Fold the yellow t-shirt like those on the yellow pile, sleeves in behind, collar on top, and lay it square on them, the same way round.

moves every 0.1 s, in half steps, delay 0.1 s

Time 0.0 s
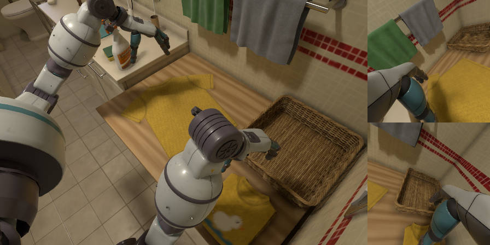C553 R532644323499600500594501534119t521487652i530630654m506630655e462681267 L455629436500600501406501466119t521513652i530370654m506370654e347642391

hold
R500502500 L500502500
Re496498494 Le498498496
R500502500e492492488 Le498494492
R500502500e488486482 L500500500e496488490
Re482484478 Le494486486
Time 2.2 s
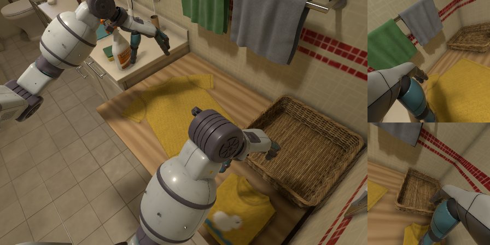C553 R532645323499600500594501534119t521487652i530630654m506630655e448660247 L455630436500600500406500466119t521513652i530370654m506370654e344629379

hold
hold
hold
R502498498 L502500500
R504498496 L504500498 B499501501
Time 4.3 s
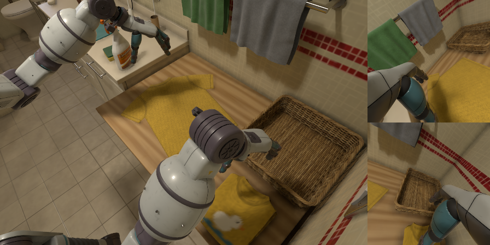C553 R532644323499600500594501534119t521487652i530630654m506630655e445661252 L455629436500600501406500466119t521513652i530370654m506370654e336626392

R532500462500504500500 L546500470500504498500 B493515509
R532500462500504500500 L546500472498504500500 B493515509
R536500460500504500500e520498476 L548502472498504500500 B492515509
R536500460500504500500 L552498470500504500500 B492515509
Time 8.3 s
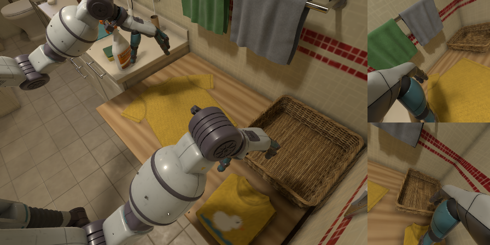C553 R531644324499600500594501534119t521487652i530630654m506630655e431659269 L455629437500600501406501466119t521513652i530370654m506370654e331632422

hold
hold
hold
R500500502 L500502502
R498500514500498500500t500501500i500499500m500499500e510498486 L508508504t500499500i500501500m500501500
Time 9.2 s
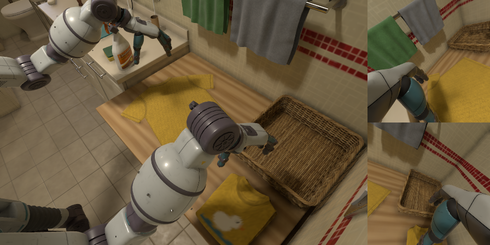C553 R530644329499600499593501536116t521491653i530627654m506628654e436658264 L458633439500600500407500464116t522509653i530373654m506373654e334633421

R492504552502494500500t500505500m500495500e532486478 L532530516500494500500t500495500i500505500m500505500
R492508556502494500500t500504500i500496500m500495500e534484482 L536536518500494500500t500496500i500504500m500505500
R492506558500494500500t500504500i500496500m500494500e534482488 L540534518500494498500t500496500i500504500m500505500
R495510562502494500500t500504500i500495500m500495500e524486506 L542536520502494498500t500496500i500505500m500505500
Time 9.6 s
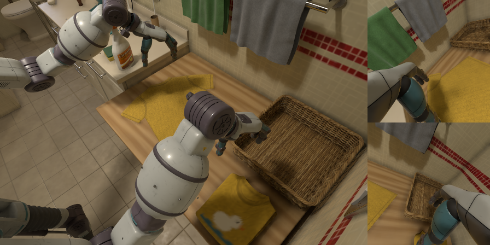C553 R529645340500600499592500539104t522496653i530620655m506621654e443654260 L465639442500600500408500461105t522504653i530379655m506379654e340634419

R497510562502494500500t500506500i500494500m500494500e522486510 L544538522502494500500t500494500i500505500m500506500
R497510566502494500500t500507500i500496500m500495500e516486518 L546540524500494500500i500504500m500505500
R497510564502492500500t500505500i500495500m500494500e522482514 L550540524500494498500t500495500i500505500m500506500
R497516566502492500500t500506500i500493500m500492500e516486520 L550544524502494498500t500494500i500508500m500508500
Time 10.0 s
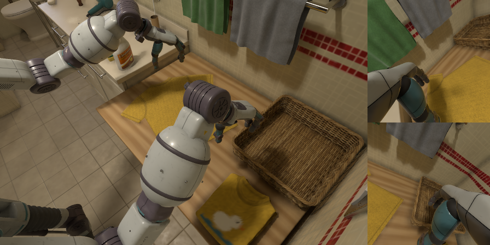C553 R528647353500600499590500543090t522503653i530614655m506614654e447651263 L474646446499600499410499457092t522498653i530385655m506385654e347634417

R501516562502492500500t500508500i500490500m500490500e522484516 L552544524502492500500t500491500i500510500m500506500
R503516562502492500500t500510500i500489500m500489500e518484520 L554542526502492500500t500489500i500511500m500507500
R504516560502494500500t500510500i500489500m500489500e524480516 L554542526500494498500t500490500i500510500m500506500
R502524560502496500500t500510500i500495500m500495500e516484520 L554542526502496498500t500491500i500504500m500508500
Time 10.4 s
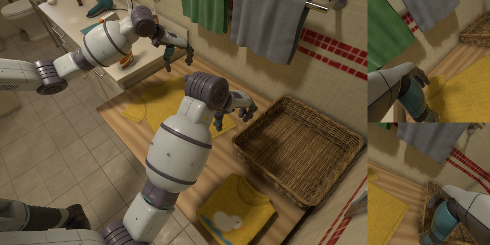C553 R528650365500600499588501548070t522512653i530602655m506603654e452647267 L485655451499600500412499453072t522488653i530397655m506394654e356634414

R504524556t500508500i500495500m500495500e518482516 L552542526502496498500t500497500i500505500
R506532554t500502500i500495500m500495500e512486520 L554538526t500498500i500505500m500505500
R510538550t500502500i500495500e516484516 L552540524t500498500m500505500
R510550548t500503500i500495500m500495500e516484512 L552538524t499497500i500504500m500505500
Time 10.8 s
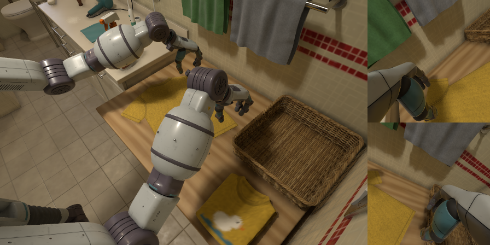C553 R529656377500600500587501549055t522520654i530595655m506595654e455644271 L495663456499600500413499451060t522483654i530404655m506401654e366631412

R512548544t500504500i500494500m500495500e526478502 L550536524t500496500i500504500m500505500
R512550540t500504500m500495500e518482508 L550530524t500496500m500505500
R512550536t500504500i500495500m500495500e508490514 L544534520t500496500i500504500m500505500
R510548534t500505500e508490514 L542528518t500496500m500504500
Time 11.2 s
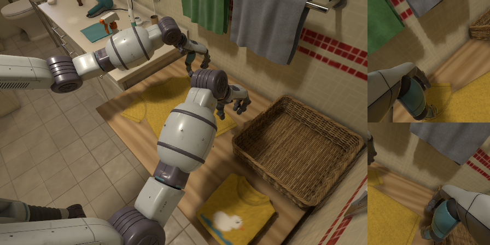C553 R531666385499600499587501549045t522524654i530589655m506590654e458640274 L505670461499600500413499451050t522478654i529408655m506407654e377627410

R512544530t500505500i500497500m500496500e516484508 L538526518t500495500i500503500m500504500
R512540526t500505500e512486508 L534522516t500497500i500503500m500501500
R510534522t500505499i500495499 L530518514t500491498i500507498m500503499
R504522514t500501500i500499500 L518512508t500499500i501500500m500501500
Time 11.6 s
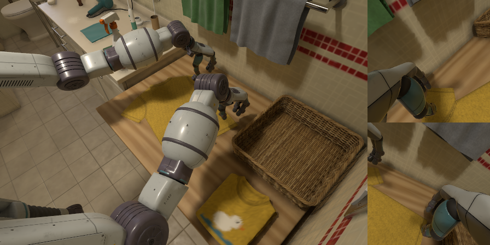C553 R534674392500600500587500549036t522529654i530585655m506585654e461638277 L513675464500600500413500451042t522474654i529412655m506411654e385622408

Rt499501500 Lt500499500i500498500
Ri500502500
R500498498 Lt500501500i500499500
hold
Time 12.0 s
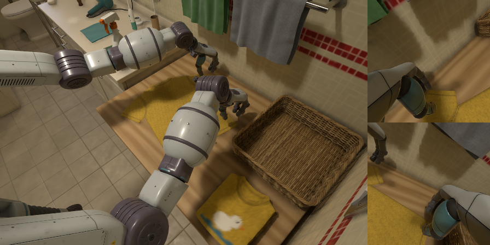C553 R534676393500600500587500549033t521531653i530585654m506585654e460638277 L514676465500600500413500451039t522472653i530412654m506412654e386621408

hold
hold
R502502500 L500500502
L500500502
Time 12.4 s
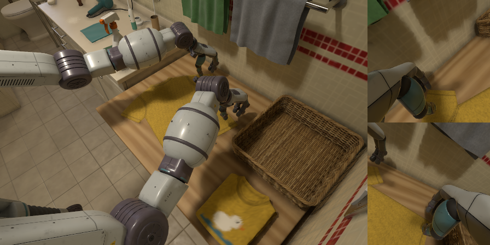C553 R534676393500600500587500549034t521531653i530585654m506585654e460638277 L514676465500600500413500451040t521472653i530412654m506412654e386621408

hold
hold
R500506500 L502506500
R498512500500498500500t500501500i500499500m500499500 L502514500
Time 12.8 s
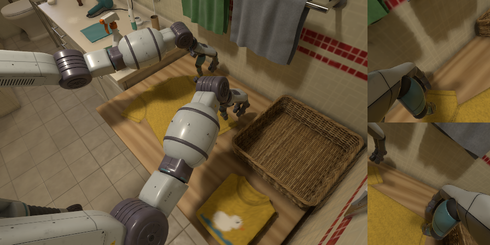C553 R535677393500600500587500549034t521531653i530585654m506585654e460638277 L514677465500600500413500451040t521472653i530412654m506412654e386621407

R498520498 L504520500
R498522498t500502500 L504524500
R498524498t500503499 L504524500
R496524500t501506499i500498500m500498500 L504524500
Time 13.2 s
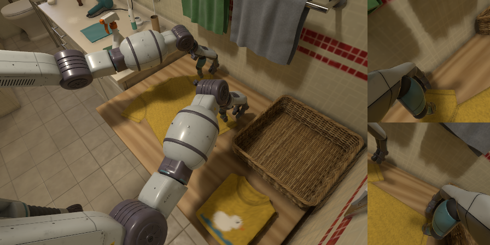C553 R534681392500600500587500549031t521533653i530584654m506584654e459639277 L515681466500600500413500451040t521472653i530412654m506412654e388621406

R498522500498500500500t500501500m500499500 L504520500
R498516500t500503500 L504516500500500500500
R500508500t500498500 L500510502
Rt500498500
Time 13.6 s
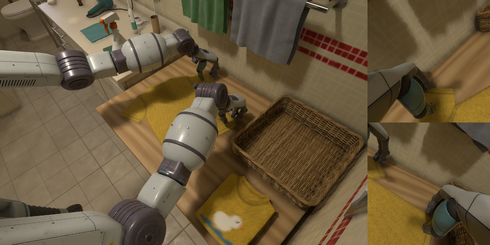C553 R534684392500600499587501550026t522536653i530582654m506583654e458640277 L516685466500600500413500451040t521472653i530412654m506412654e390620405

hold
hold
hold
R500502500 L500502500
R500504500 L500504500
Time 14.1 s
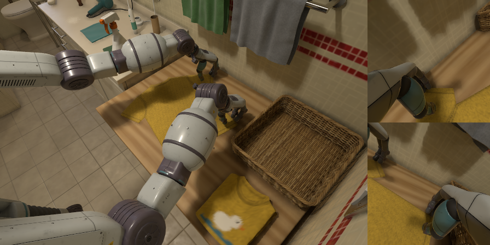C553 R534684392500600499587501549029t521533653i530582654m506583654e458640277 L516685466500600500413500451040t521472653i530412654m506412654e389620405

R500506500 L500508500
R500508500 L500508500
R500508500 L500508500
R500508500 L500508500
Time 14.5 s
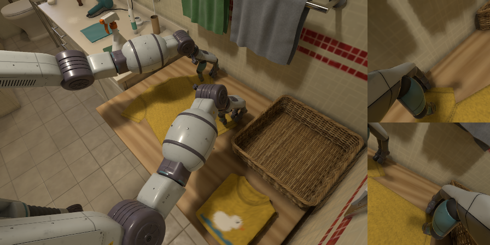C553 R534685392500600499587501549029t521533653i529582654m506583654e458640277 L516686466500600500413500451040t521472653i530412654m506412654e390620405

R500508500 L500508498
R502508500 Lm500499500
R502508500 L500508500
R502508500 L500510500
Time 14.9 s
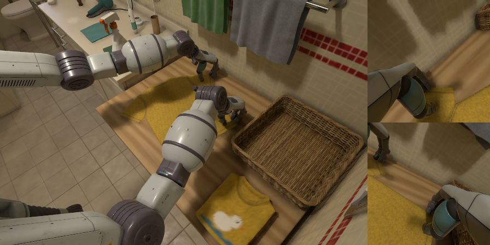C553 R534687392500600499587501550029t521533653i529582654m506583654e458640277 L516686466500600500413501451040t521473653i530412654m506412654e390620405

Li500499501m499499500
Lt500499500m499499501
Li500498501
hold
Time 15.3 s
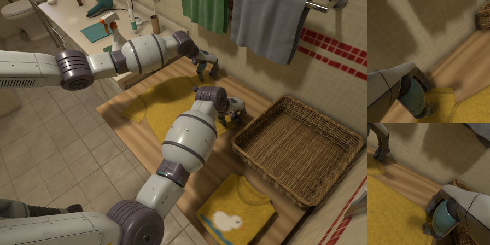C553 R534687392500600499587501549028t522534653i530582654m506583654e458640277 L516686466501600500413501451040t521472653i530413655m505412655e390620405

hold
R502504502
R502506502t499499501 L500508500m500499500
hold
Lm501499500
R500506500t500501500i500501500 L500508500i500501500m501500500
Rt501508498i500496499m500497499 L498508498t501493499i500505499m500503499
R498508498t502517496i500490498m500494499 L496508498t501483496i500512497m500506498
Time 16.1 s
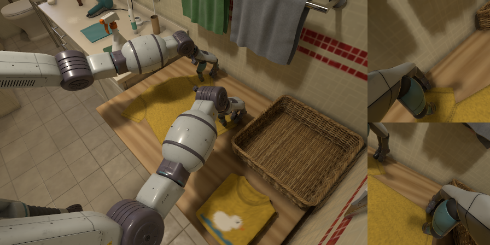C553 R533687392499600499587501549028t521534653i530582654m506583654e458640277 L516686466501600500413501451040t521472653i530413655m506412654e389621405

Rt503525492i500484496m500491497 L494508498t502472492i500519495m500510497
R498504498t503528490i500483495m500491497 L494508498t503471490i500519494m500510497
R498504498i500487495m500492497 L494506498t502479493i500514496m500509498
R496504498t502517493i500488495 L494504498i500510497m500507499
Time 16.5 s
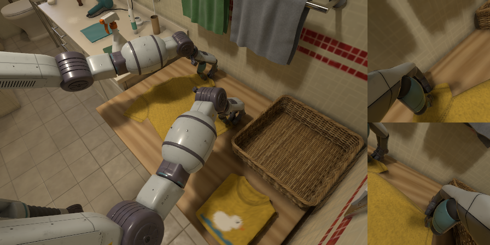C553 R533688392500600499587501549000t523553648i530572652m506574651e457641276 L515687465500600500413500451002t523448647i530429650m506422651e388622405

Rm500496499 L494504496t501487496i500511497
R496506498t502517493i499485495m500496499 L496506496t502486495i499513496m500505500
R496508498500500500500m500495499 L496508498t502485495i499515496m500505500
R496508498t502518493i499483495m500495499 L496510498t502484494i499516495m500505500
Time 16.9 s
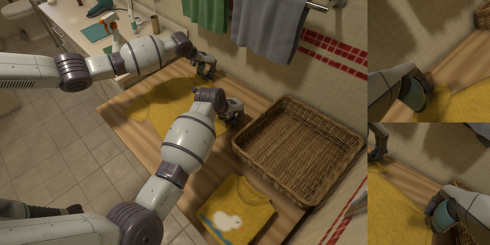C553 R532688392500600500587500549000t523554648i530573653m506571651e457641276 L514686465500600500413500451000t523446648i530428652m506429651e387623405

R496510496t502519492i500482494m500495499 L494510498t502483493i500518494m500505499
Rm501494498 L494512496t503481492i500519493m500505499
R496512498t502521491i500481493m501494498 L494512496
R496510498 L494512496t503480492i499520493
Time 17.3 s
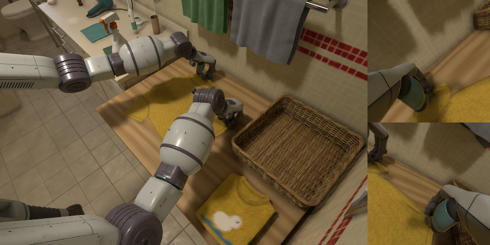C553 R532688391501600500587499549000t523554649i530572653m506569652e456642275 L513686464501600500413501451000t523446649i530429653m506433651e386624405

R496510498m500494498 L494510498m501504499
Rt502522490i498480492 L494510498t503479491i499521492
R498508500m500493497 Lt503478490i500522491m501505498
hold
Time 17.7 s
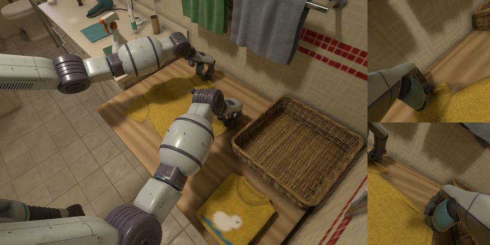C553 R531688391501600500587499549000t523554650i531572654m506569652e456642275 L512686463501600500413501451000t522447650i529429654m506434652e384625405

hold
Ri499479492 L500510500
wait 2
R502504498t503523490 L500502498
R502500498 L500492498
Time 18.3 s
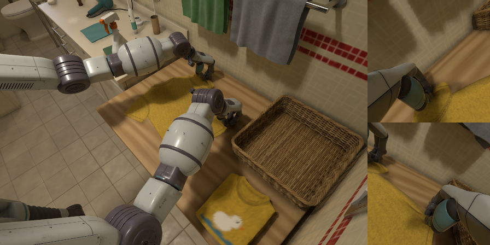C553 R531688391500600500587500549000t523554650i530572654m506568652e456642275 L512686464501600500413501451000t523447650i530429654m507434652e384625405

R502494498m501493497 L500482500498500502500
R500488500i500479491 L500472500
R500482500t503524489i500478491 L498468500
R498484498i499478491 L494470496
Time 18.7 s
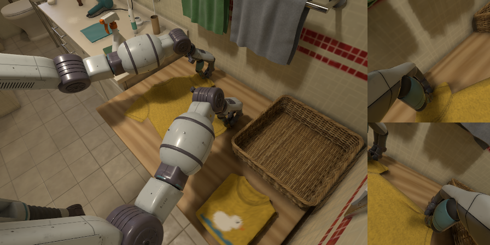C553 R531685391500600500587500549000t523554650i532572654m507568652e457642275 L512681463500600500413500451000t523447650i530429654m507434652e384625407

R496488496500500498500 L490474496502500500500
R496490498502500496500 L492476494502500498500
R494492498 L490478494502500496500
R496492498502500496500 L490480494502500496500
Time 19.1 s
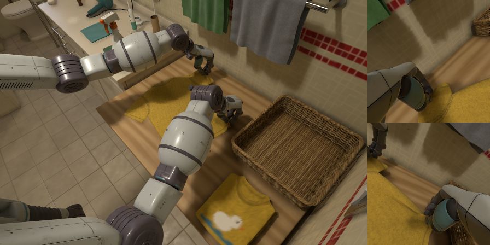C553 R531682390502600501587498549000t522554650i530572654m507568652e457642273 L510675463502600501413502451000t523447650i530429654m507434652e380626408

R496494496 L488486494
R494498498502500498500 L492490494500500498500
L496494498500500498500
hold
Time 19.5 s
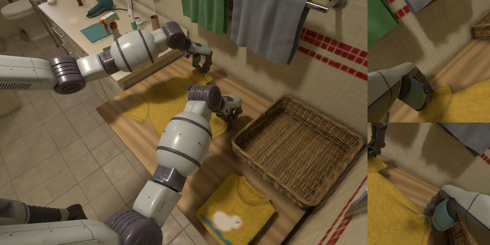C553 R530681390504600502587496549000t522554650i530572654m507568652e456643272 L509672462504600502413504451000t523447650i530429654m507434652e377628408

hold
hold
hold
L498502498
hold
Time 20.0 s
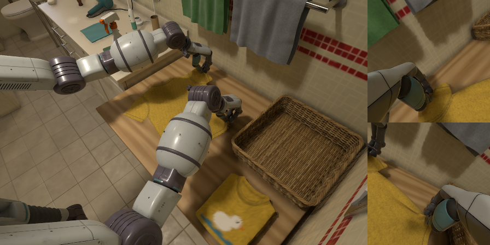C553 R530681390504600502587496549000t522554650i530572654m507568652e456643272 L509672462504600502413504451000t523447650i530429654m507434652e377628408

R498502498
hold
hold
hold
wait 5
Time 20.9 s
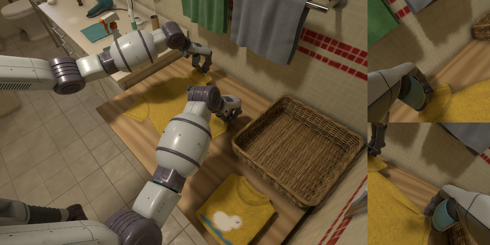C553 R530682390504600502587496549000t522554650i530572654m507568652e456643272 L509672462504600502413504451000t523447650i530429654m507434652e377628408

hold
R498502500
hold
R498502500500500498500 L498500498
R498500498502500496500 L492494496502500498500
R496498498504500494500 L484490492504500494500
R492498496504500494500 L478486490504500492500
R492496496504500492500 L476484488504500492500
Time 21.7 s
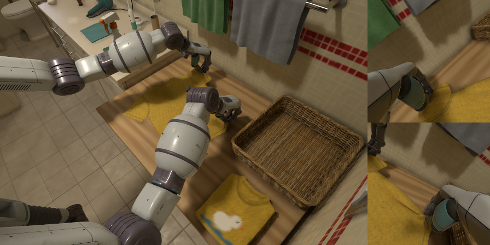C553 R529681390506600504587493549000t522554650i530572654m507568652e455645270 L507671460506600504413507451000t523447650i530429654m507434652e372631408

R492496494504500490500 L474484488504500492500
R492498494506500490500 L472490484504500492500
R490502494506502490500 L468492484506500492500
R490500494506502490500 L466492482506500490500
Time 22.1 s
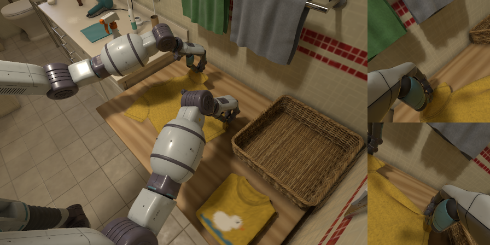C553 R528681389513599507586486549000t522554650i530572654m507568652e452647266 L502668458512599507414514451000t523447650i530429654m507434652e363637408

R488502494506500488500 L464494478506500490500
R488502492506500488500 L460498478506500490500
R488502494508500488500 L460498476506500488500
R488502494508500488500 L458500478506500488500
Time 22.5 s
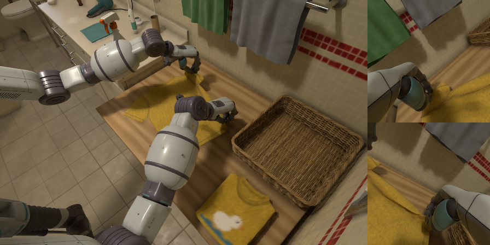C553 R526681388520597511585477547000t522554650i530572654m507568652e449651262 L494667454519597511415522452000t523446650i530429654m507434652e351643406

R488504494508500486500 L458506476506500488500
R486506492508500486500e484514474 L458510478508500488500m500505498
R486506492508500486500m500492497 L460516476508500486500
R488506492506500486500 L460518478508500486500t502477490i499522491
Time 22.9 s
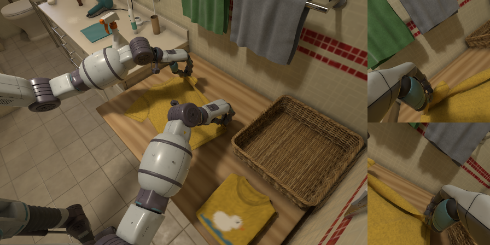C553 R524681387529594516582466546000t522554650i530572654m507568653e445653257 L486667449528595516418532453000t523446650i530429654m506434652e338649402

R488508494506500488500 L462522478506500488500e438524477
R488508496508500488500i499478491 L464524480506500488500
R488510494508500488500 L466526482508500488500i498523491m500506498
R490510494506500488500 L468530480508500488500m500506497
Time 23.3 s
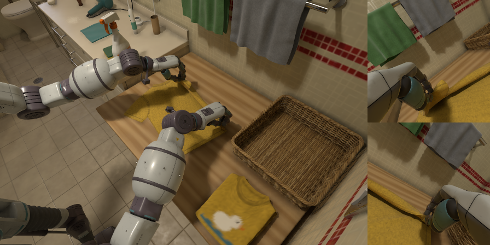C553 R522682386537590521579457544000t522554650i531571654m506567653e441657253 L479671445536591520421542455000t523446650i531429655m506434652e327654396

R492508494506500488500 L472528482506500488500t502477489i498523490
R492506496506500488500 L474528484506500488500t503476489i498524490m500506497
R490510496506500490500 L478530490506500490500
R490508496506500492500 L480530490506500492500
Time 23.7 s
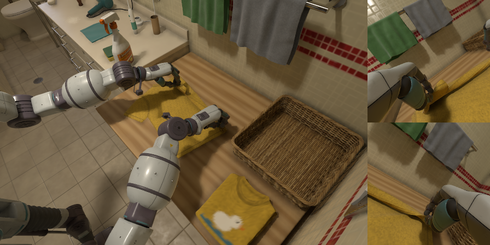C553 R520684385544586524575449542000t522554650i532570654m506567653e436659251 L474676442544587525425550457000t521446650i528430655m505435652e319658389

R494508496504500492500 L484526492504500492500t505475489
R494508496504500492500 L486526492504500492500
R496508496504500492500 L488524494504500492500m501507497
R496506498 L492520494t505474488
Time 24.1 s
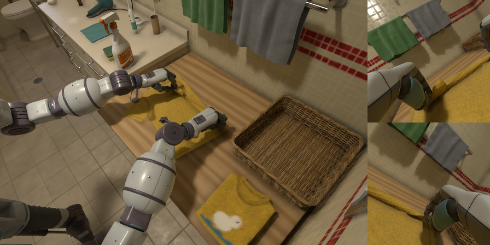C553 R519685384549583527572444541000t522554650i532570654m506567653e433661249 L471681441548583527427555459000t520447651i525430655m505435652e315661383

L496512498502500498500
R500502500
Li504525489
hold
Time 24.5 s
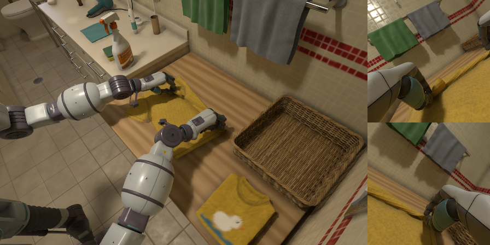C553 R519685384550582528572443540000t522554650i532570654m506567653e432661249 L470683440550582528428557460000t520447651i525429655m505435652e315662381

hold
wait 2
R502498500 L500498500
hold
hold
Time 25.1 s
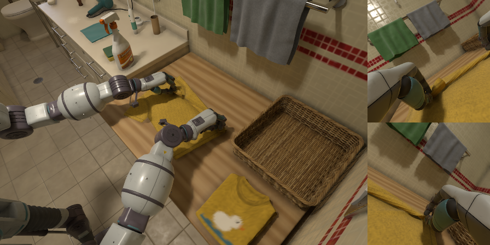C553 R519685384550582528572443540000t522554650i532570654m506567653e432661249 L470683440550582528428557460000t520447651i525430655m505435652e315662381

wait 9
R498500498 L496500498
R494500498 L494500496
R492500496 L490500494
R492498496 L488500494
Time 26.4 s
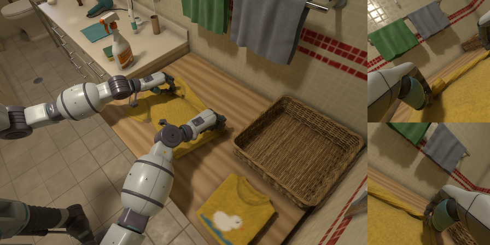C553 R518685383550582528572443540000t522554650i532570654m506567653e432661249 L469683440550582528428557460000t520447651i525430655m505435652e314662381

R492498494 L488502494
R492500496 L488502494500500498500
R492500496502500498500 L490500494
R494500496 L490500496
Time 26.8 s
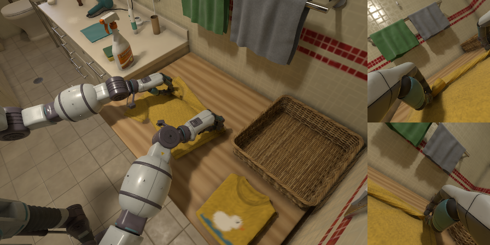C553 R516685383550582528571442540000t522554650i532570654m506567653e430662248 L467684438550582528429558460000t520447651i525430655m505435652e311662379

R496500498
hold
hold
hold
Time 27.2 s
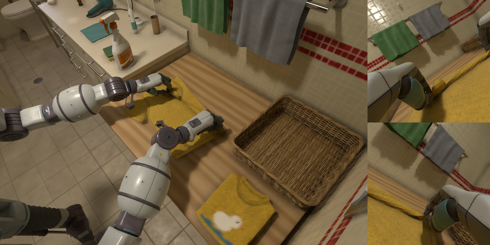C553 R516685382551581528571442540000t522554650i532570654m506567653e430662247 L466683438550582528429558460000t520447651i525430655m505435652e310662379

hold
L500500498
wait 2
R500500498496500506500t502521491i497482492m500494497 L500502500498498506500t505477490i504522491m501506497
R498500498492498512500t501509497i498489496m500498499 L500502498494498512500t503489497i504514495m501502500
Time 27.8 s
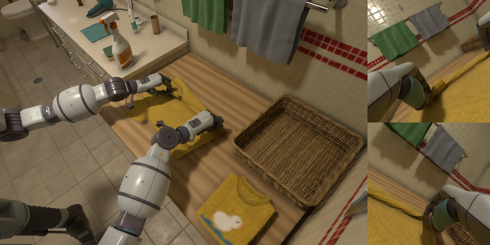C553 R516685382550582528572443540000t522554650i531570654m506567653e430662247 L466684438549582528428557459000t521447651i526430655m505435653e311662379

R500500498490498518500t500493502i499500500m500504501e534484502 L500500498490500516500t501505501i503501498m501494501
R498502500490500518500t500491503m500503501 L498500500490500518500t499507502i501499499m500494502
R498500500490500518500t500487503i499504500m500507501 L498502500490500518500t499510502i500498499m500492502
R496502500488500518500t500491502i499503500m500503501 L498502498490500518500t499509502i501496501m500496501
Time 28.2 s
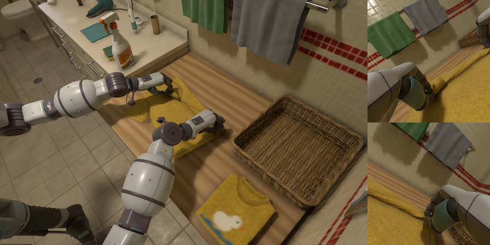C553 R515686382539589522577455544004t521546653i530571654m506571654e435659248 L466684438539589523423546456004t521453653i530429654m506429654e313660386

R500498498488500518500i500504500m500504500 L498498498488500518500i500496501m500495501
R498502498490500518500t500496500m500501500 L500498498488500518500t500504500m500498500e516480540
R498502498490500518500t500494500i500503500m500503500 L498500498490500518500t500504500i500498500m500497500
R498502498490500518500t500493500 L498500500490500518500t500504500i500498500
